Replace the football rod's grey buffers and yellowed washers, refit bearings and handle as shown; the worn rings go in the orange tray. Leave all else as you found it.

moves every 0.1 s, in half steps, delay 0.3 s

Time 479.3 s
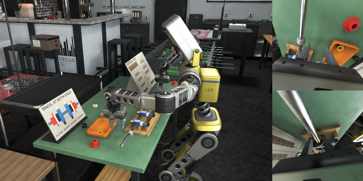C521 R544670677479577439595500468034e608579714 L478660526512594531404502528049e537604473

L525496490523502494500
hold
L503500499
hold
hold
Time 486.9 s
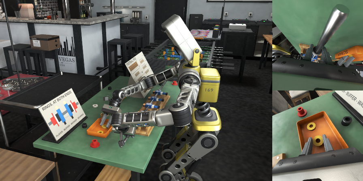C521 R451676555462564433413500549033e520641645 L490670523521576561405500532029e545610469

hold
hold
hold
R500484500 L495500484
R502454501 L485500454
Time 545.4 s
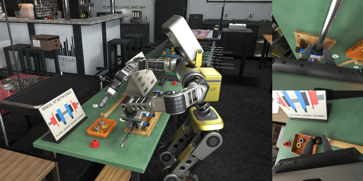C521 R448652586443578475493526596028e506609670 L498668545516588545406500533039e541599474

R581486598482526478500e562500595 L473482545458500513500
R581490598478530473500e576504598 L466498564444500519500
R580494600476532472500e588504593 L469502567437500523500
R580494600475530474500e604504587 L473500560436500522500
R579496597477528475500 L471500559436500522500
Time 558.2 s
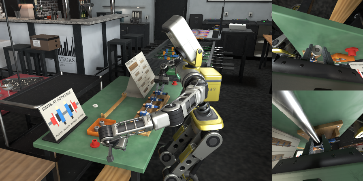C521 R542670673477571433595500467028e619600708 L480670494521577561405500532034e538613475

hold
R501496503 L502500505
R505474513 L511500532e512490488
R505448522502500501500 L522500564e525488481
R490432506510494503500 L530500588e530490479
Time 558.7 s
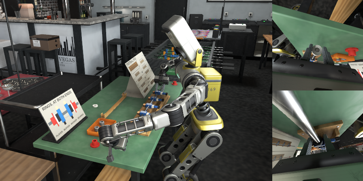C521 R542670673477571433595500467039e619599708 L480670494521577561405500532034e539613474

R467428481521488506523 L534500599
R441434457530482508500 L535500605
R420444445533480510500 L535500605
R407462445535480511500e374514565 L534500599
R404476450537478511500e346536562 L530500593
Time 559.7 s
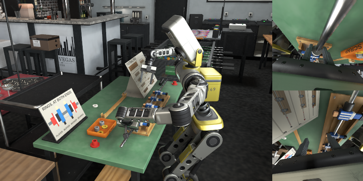C521 R511646658479593470598522501062e576606722 L496670538521577560405500532034e545611470

R392496456544476515500e343516425 L505500509
R387500453547474514500e360508413
R383504453551470514500e381484407
R382508455555468516500e403458407 L503500504503502499500
R382512459552472517500e421458407
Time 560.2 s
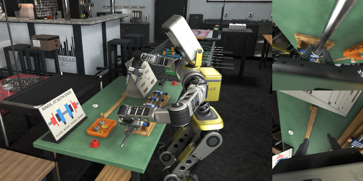C521 R483645647471596502591527532062e531616706 L497670542520577560405500532034e545611471

R380520463544476515500e435476405
R380532467540476513500
R382542473542476514500
R394546479540476513500
R408544483537478511500
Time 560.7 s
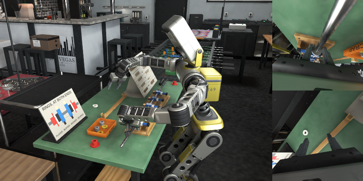C521 R450649635455583534576516563062e510609680 L497670542521577561405500533034e545611471

R429536490530482508500
R453526492520486505500
R474514498512492504500
hold
hold
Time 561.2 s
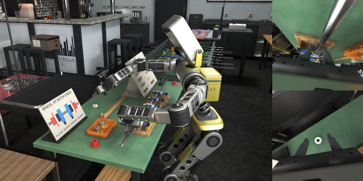C521 R428659630442566548564501577062e504613661 L497670542521577561405500533034e545611471

hold
hold
hold
hold
hold
hold
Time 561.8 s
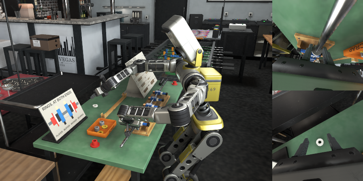C521 R427660631440564548563500578062e504614660 L497670542521577561405500533034e545611471

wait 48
L500500500500500500500
hold
hold
hold
L500500500500500500512
hold
hold
hold
R497512501500500500492 L498490495
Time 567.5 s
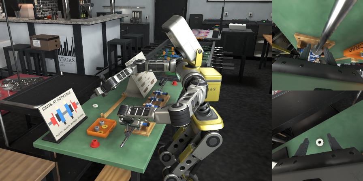C521 R427660631440564548563500578062e504614660 L497670542521577561405500533046e545611471

R490538506 L495464484
R486560511 L486448475496504503500
R488564507 L472456471487510513500
R492556503 L455474469476518526508
R497542501 L435490464467526539500
R499528502 L425500463462530546500e471476519
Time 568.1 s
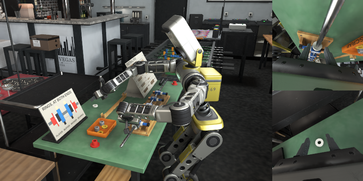C521 R425669632441564548563500578054e504619658 L494662538520579558406498535046e545608470

R500514500 L430504465458532548500e476474517
R500504500500500500460 L439504470455532549500
R501500498500500500460 L439502470455532549500
R500498500498500499460 L437502469457532550500
L438502472457532550500
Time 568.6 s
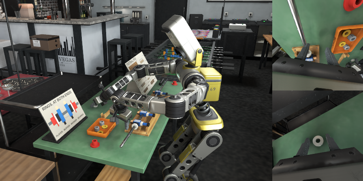C521 R424677633441564548563500578053e505623656 L477660529496597526423481561054e539602474

L438500472457532550500
L436500471457532550500
L437502469459530547500e501508498
L441502471464528542500e501508498
L449502477470524534500
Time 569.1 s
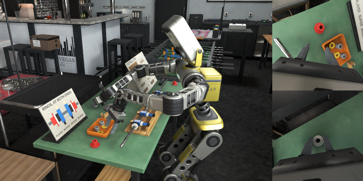C521 R424677633441565548563500578035e505623657 L460660520453588494456483588054e538602475

L466504483479516525500
L480502490488510516500
hold
hold
hold
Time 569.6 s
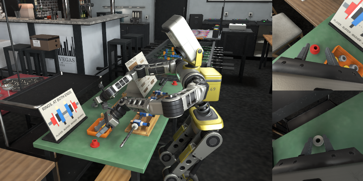C521 R424677633441565548563500578035e505623657 L447661514426566485480499598054e538605475

hold
hold
R501500498
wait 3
R506470501 L488524496500500500492
R515438505 L478546496
R540420518488508496500 L482554496
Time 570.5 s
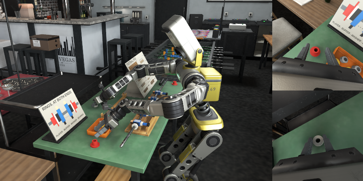C521 R424677632441565548563500578035e505623657 L446661514425564485481500598054e538605475

R569418527477514493500 L490550497
R582414532473516491500 L496540500
R584414533473516491500 L499528502
R586414534475516492500 L500516500
R587416536476518490500 L503506499500500500460
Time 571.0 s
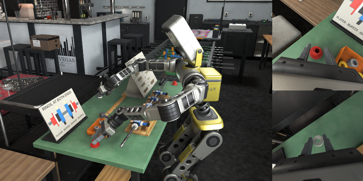C521 R438656637446573542568508572035e508612673 L442673513425564485481500598046e534610478

R591424543476518490500e544458569 L500500500500500500460
R594432549476516490500e558444576 L500498500500500500469
R598442555476514490500e571450578
R600452559476514490500e578474577
R602462564473516491500
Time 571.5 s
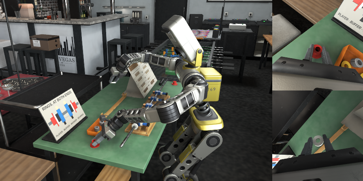C521 R462635648457585531579519559035e519601693 L442675513425564485481500598027e534612478

R600470568471520490500 L500500500
R600476572470520489500
R602482573470518488500
R601488575472516488500
R599492576471516490500
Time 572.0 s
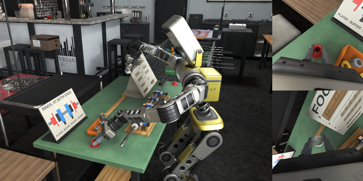C521 R489624665467593513588526540035e545600714 L442675513425564486481500598027e534611478

R598496577473516491500
R598498577473516491500
R598504577473516491500
R597508579473516491500e631526478
R593510582471518490500e631498465
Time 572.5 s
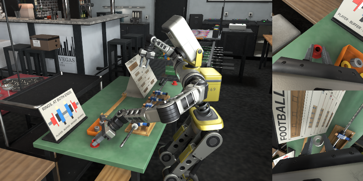C521 R516622686475597493595526519035e581609722 L442675513425564486481500598027e534612478

R592514581470518489500e628474454
R590518580470518489500e610454445
R587524581470520489500e584446448
R581532585473518491500e557450457
R575540586479514494500e528468476
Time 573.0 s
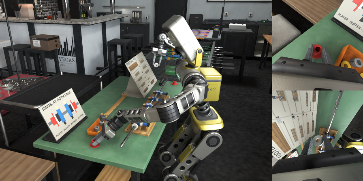C521 R542626708480593469598520497035e616607711 L442675513425564485481500598027e534611478

R566554584481512493500e507474490
R553568582481512493500e487472505
R540580578479512492500e464486523
R529586572479512492500e448510537
R520582563481512493500e440516540
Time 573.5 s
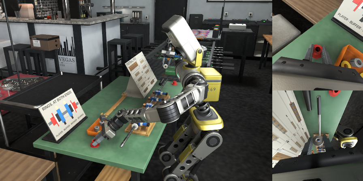C521 R562639731480585451597511479035e622597706 L442675513425564485481500598027e534611478

R516572553483510494500e437522538
R510554538489508495500
R504536524493504496500
R501518512
hold
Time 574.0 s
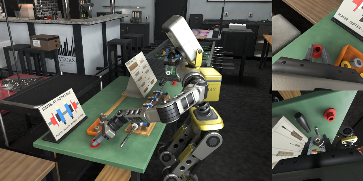C521 R568658747478577440595501468035e607602715 L442675513425564485481500598027e534611478

hold
hold
R498500499
hold
R500512500 L501488498
R500534500 L504464496501498498500
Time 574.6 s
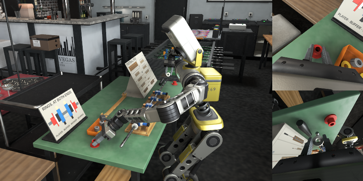C521 R568660749479576438595500468035e605603716 L442675513425564485481500598027e534611478

R498544499 L512458488507492490500
R496540498 L521470479521484475500
R496526494 L532482471532476462500
R495512487 L545484464537472456500
R495502482 L550488462541470453500
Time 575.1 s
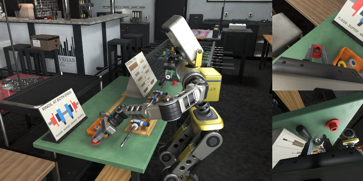C521 R568668748479576438595500468035e603606717 L445668511432572486474495596027e537607476

R495498484 L545490467541468453500
R495500488 L542490469541468453500e499488502
R496500494 L544488470542468452500
L545488471542470452500
L543490472541470453500
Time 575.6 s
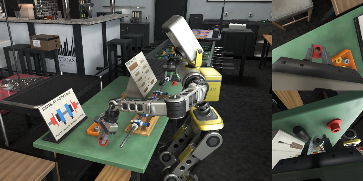C521 R567670745479576439595500468035e606605716 L457665501470595504442479579027e540603473

L543488472541470453500
L548486470541470453500
L548486470537472456500
L544488470533474461500
L534490477527480469500
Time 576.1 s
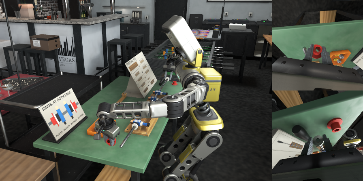C521 R567670744479576438595500467035e606605716 L470661493508592539415486550027e537605475

L522492486518486478500
L512496493511492487500
hold
hold
hold
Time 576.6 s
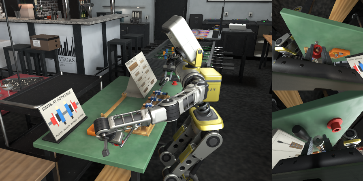C521 R567670744479576438595500468035e606605716 L478658487521577561406500533027e534609478

L500500500
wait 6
R491500469
R478500436
R473498415e548482475
R469498404e547484472
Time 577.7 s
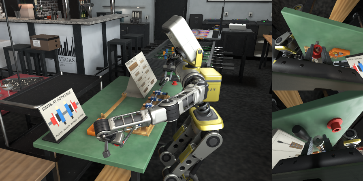C521 R566670744479576439595500467035e608604715 L478659487521576561405500533027e534609478

R465500400e540484473
R465500400e531486478
R466498398e522488482
R466498398e519490485
R466498398e512488488
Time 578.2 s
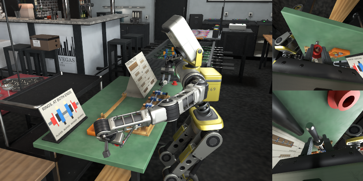C521 R558670719479576439595500468035e620599708 L478659487521576561405500533027e534609478

R465498400e502490496
R466500403e497494501
R468500411e493496505
R477498433e490498506
R487498458
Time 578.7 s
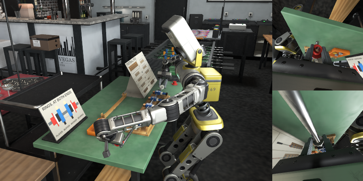C521 R548670691479576439595500468035e622596706 L478659487521576561405500533027e534609478

R493500474
R494500481
hold
hold
R500498500
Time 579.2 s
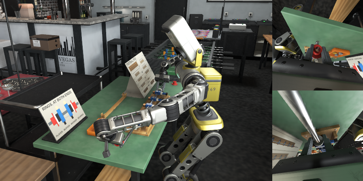C521 R544670677479576439595500467035e620596707 L478659487521576561405500533027e534609478

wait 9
R499500497
R498500495
hold
R500500496498500499500
hold
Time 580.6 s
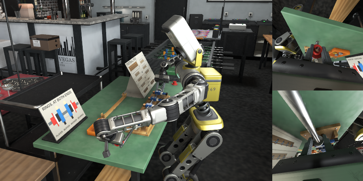C521 R543670676479576439595500467035e619595707 L478659487521576561406500533027e534609478

hold
hold
hold
hold
hold
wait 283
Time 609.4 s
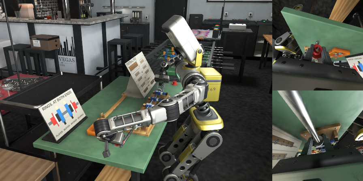C521 R543670676479576439595500467035e619595707 L478659487521576561405500533027e534609478

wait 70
L500524500
L500548500
L501554503
L500544504
L505526509
L506510514
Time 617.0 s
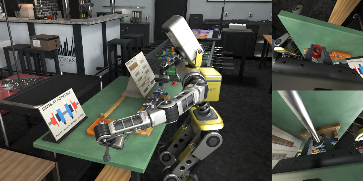C521 R543670676479576439595500467035e619595707 L478667488521576561406500533027e533613478

L507502517e512490488
L505500516
L504498511
hold
hold
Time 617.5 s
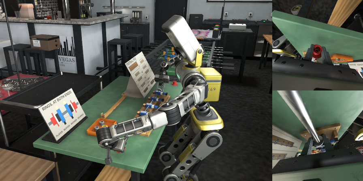C521 R543670676479576439595500467035e619596707 L479670492521577561406500533027e536613476

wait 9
R500500500500500500500
hold
hold
hold
R500500500500500500510
hold
hold
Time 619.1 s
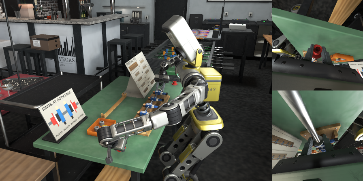C521 R543670676479576439595500467035e619595707 L479670492521576561405500533027e536613476

R503482508 L507500521
R507456521 L518500554
R519448543 L528500579
R528456561e530494475 L533500592
R523472549e512486486 L524498570
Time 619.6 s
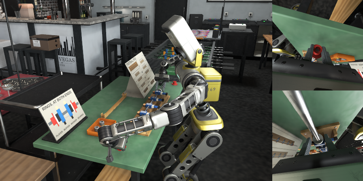C521 R544665678479576439595500467045e621594705 L481670498521577561406500533027e540612474

R510488521e489460495 L510498529
Re476444499
Re471444499
Re467446499
Re465450498
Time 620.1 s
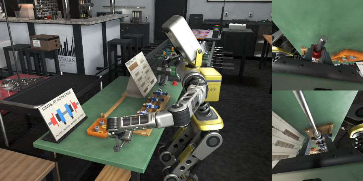C521 R548658688479576439595499467045e622586702 L486670511521576561405500533027e545611471

R499500502e464452496
Re462454495
Re461456494
Re461458494
Re458462495
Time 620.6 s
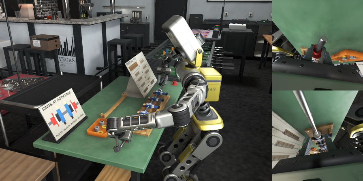C521 R548658688479576439595499467045e613572701 L486670511521576561406500533027e545612471

Re456464494
Re454466493
Re454470493
Re453472492
Re452474489
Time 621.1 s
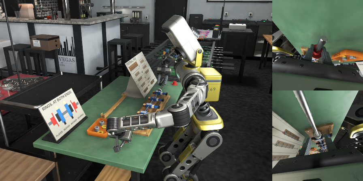C521 R548658688479576439595500467045e601562699 L486670511521576561405500533027e545611471

R500500500500500500508e450478489 L502500501
R514498529e466488497 L511500528
R539494575e493506510 L524500570
R553494604e508520520 L532500594
R555492610 L534498597
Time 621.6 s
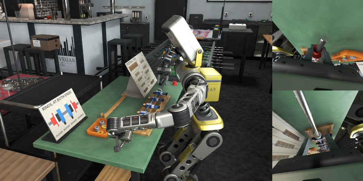C521 R549658690479576439595500467053e589555697 L487670514521576561406500533027e545611470

R555492610513494502500 L527498580e495496502
R556490612532484507500 L518500554e495492502
R555490610549474509500 L512500535
R553490604557470510500 L509500522
R546494587559470511500 L505498513
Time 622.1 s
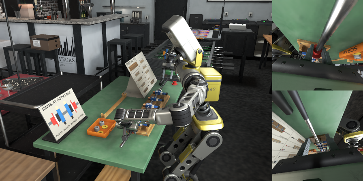C521 R564656720480582446596506473053e592560701 L495670536521577561406500533027e545610470

R537500565557472510500e534478463
R523502538548474511500e478462469
R513502520536482509500e407456481
R508504511527488504500e384470492
R507504508523490503500e402488496
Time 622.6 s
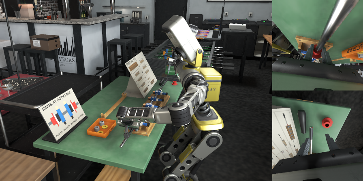C521 R575655740479597488597522507053e597554694 L496670539521577561405500532027e545610470

R507502508521490503500e428496498
R505502507521488503500e447500498
R504506504524486505500e456502498
R505508503534482508500e467502499
R508508502542480510500e492500498
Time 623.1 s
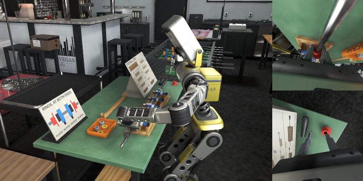C521 R578655743476597507595522522053e573550692 L496670539521577561405500533027e545610470

R511510501545478509500e527498500
R509510500547476510500e549500504
R508512497547474510500e550510516
R509512495547474510500e533526532
R509512495546476507500e517540546
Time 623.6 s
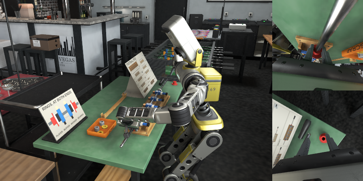C521 R580658743464586537587516547053e574550692 L496670539521577561405500533027e545610470

R507510499538482505500e505542545
R506506501527488504500e497538537
R503502499514494503500
hold
hold
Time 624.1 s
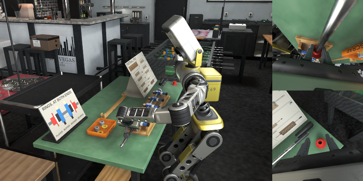C521 R582661742450566557576501565053e578560702 L496670539521577561405500533027e545610470

hold
hold
hold
hold
hold
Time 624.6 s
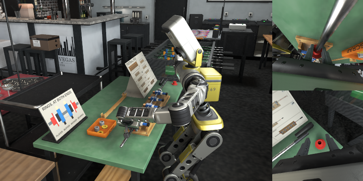C521 R582661742450565558575500566053e579560703 L496670539521577561405500533027e545610470

hold
hold
hold
hold
hold
